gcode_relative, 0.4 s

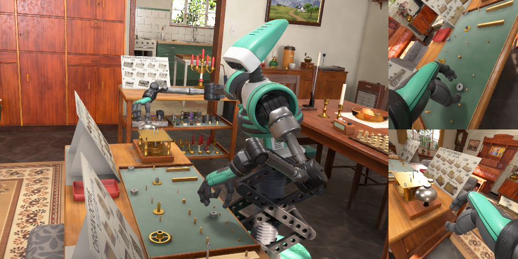R 580 -294 97, -5 52 -85, 72 61 32, 37, tips 15 21 124, 24 73 126, 6 73 125, -10 41 66, -21 40 59. L 352 530 58, 0 -1 -100, -92 40 0, 41, tips 15 -19 124, 23 -75 126, 7 -75 125, -10 -40 66, -21 -40 59. Base. Camera 603 1579 595, -15 -95 -27, -99 13 8

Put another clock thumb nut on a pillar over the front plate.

T1 G91 G1 X0.0 Y0.0 Z0.0 A0.0 B0.0 C0.0 S36.5
T2 G91 G1 X0.1 Y1.4 Z-7.6 A-0.2 B-0.2 C0.4 S41.4
